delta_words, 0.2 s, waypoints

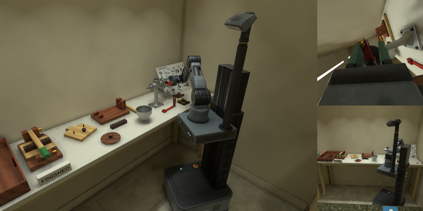R 68 573 1646, -96 14 -25, 19 97 -18, 41. Base. Camera 745, 1 44 90, 100 -2 0

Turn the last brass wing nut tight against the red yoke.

R left 9 up 10 away 9 tipaway 0 open 1
